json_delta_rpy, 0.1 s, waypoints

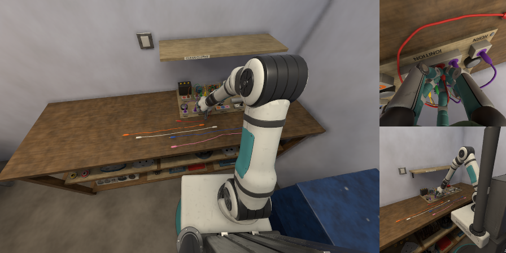R 651 91 61, 49 27 -83, 69 45 56, 6, tips 0 -12 143, 10 -2 148, 6 9 146, -6 9 145, -10 -2 148. Base. Camera 14 185 723, 58 -2 -81, -3 -100 0

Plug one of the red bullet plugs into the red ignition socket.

{"arm": {"position": {"x": 0.1, "y": -1.5, "z": -0.7}, "grip": 0.16, "thumb": {"thumb_x": 0.0, "thumb_y": -9.5, "thumb_z": 4.6}, "index": {"index_x": 10.7, "index_y": -5.6, "index_z": -2.1}, "middle": {"middle_x": 7.2, "middle_y": 8.4, "middle_z": 0.3}, "ring": {"ring_x": -6.7, "ring_y": 8.3, "ring_z": 1.6}, "little": {"little_x": -10.4, "little_y": -4.5, "little_z": -2.7}}, "base": {"forward": -0.2, "left": 0.6, "turn_left": 0.0}}
